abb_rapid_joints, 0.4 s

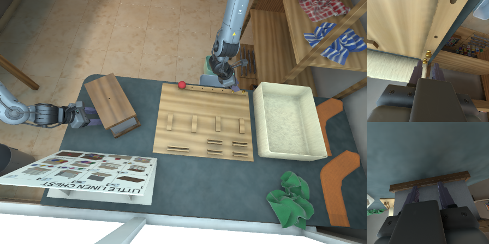R joints -6 19 -23 58 -54 -17 140, 205 -132 45, -9 61 -79, -99 -14 1, 50. L joints 28 47 -103 62 -9 -49 -15, 298 546 68, 24 59 -77, -92 38 0, 28. Torso joints 717. Base. Camera 637 55 796, -32 21 -92, 39 92 7
T_ROB_R: MoveAbsJ [-5.8,19.1,-23.5,57.6,-53.7,-16.7,139.7], vmax, fine, tool0;
T_ROB_R: g_MoveTo 50.0;
T_ROB_L: MoveAbsJ [28.2,47.3,-103.0,61.6,-9.0,-49.0,-15.1], vmax, fine, tool0;
T_ROB_L: g_MoveTo 28.4;
Set_torso [717.2];
Set_base [0.0,0.0,0.0];

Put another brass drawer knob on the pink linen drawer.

T_ROB_R: MoveAbsJ [-5.8,19.2,-23.5,57.6,-53.8,-16.7,139.7], vmax, fine, tool0;
T_ROB_L: MoveAbsJ [27.7,45.9,-102.9,59.2,-8.7,-47.9,-15.0], vmax, fine, tool0;
Set_base [-0.1,0.1,0.0];
